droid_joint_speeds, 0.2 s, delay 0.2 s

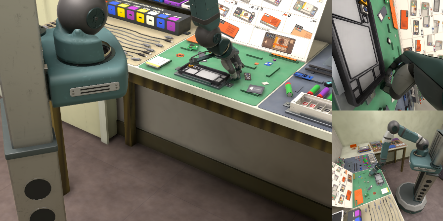R joints -23 54 113 -34 -43, 578 208 1, 42 -27 -87, 56 83 1, 0, tips 18 35 106, 19 54 107, 6 43 66. Torso joints 694. Base. Camera -100 -1131 767, 26 82 -51, 95 -30 0

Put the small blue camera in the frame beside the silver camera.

[-0.02, -0.07, 0.00, 0.07, 0.00, 1.00, 0.000, 0.000, 0.000, 0.000, 0.000, 0.000, 0.000, 0.000, 0.000, 0.000, 0.000, 0.000, 0.00]
